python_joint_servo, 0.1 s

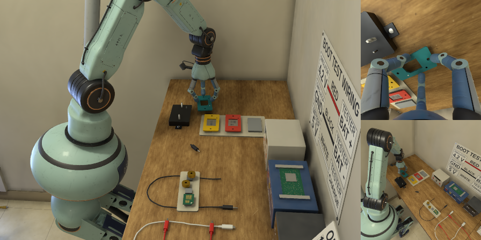R joints -37 17 115 -11 39 12, 326 260 36, 1 0 -100, 84 54 1, 49, tips 0 -33 146, 27 15 145, -29 19 147. Torso joints 165. Camera 324 -1143 811, -6 85 -53, 100 4 -4
arm.servo_j([-0.650, 0.294, 2.007, -0.188, 0.685, 0.217])
arm.gripper.move(0.049)
arm.move_thumb(0.000, -0.033, 0.146)
arm.move_index(0.027, 0.015, 0.145)
arm.move_middle(-0.029, 0.019, 0.147)
torso.move(0.165)

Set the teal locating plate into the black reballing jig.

arm.servo_j([-0.653, 0.278, 2.000, -0.184, 0.709, 0.213])
arm.gripper.move(0.035)
arm.move_thumb(0.000, -0.027, 0.145)
arm.move_index(0.022, 0.012, 0.144)
arm.move_middle(-0.022, 0.013, 0.144)
